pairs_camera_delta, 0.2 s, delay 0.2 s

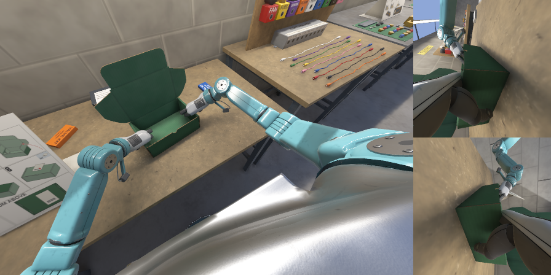R -93 -117 676, -48 11 87, -75 46 -48, 4, tips 13 37 124, 16 55 124, 3 56 125. L -273 12 589, -36 2 93, -74 61 -30, 25, tips 15 -28 124, 21 -68 125, 4 -68 125. Base. Head -28 56. Camera 522, 0 -56 -83

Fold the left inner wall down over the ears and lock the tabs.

R: position x=+1 y=+5 z=+11 rotation rx=-0.5 ry=-0.1 rz=-0.5 grip=-4 thumb thumb_x=+5 thumb_y=+26 thumb_z=-11 index index_x=+3 index_y=-15 index_z=-7 middle middle_x=+1 middle_y=-9 middle_z=-4 | L: position x=-4 y=-3 z=+2 rotation rx=-5.8 ry=+3.8 rz=-2.6 grip=+5 thumb thumb_x=+0 thumb_y=+4 thumb_z=+1 index index_x=+1 index_y=-1 index_z=+0 middle middle_x=+0 middle_y=-1 middle_z=+0 | base forward=+0 left=+0 turn_left=+0.0
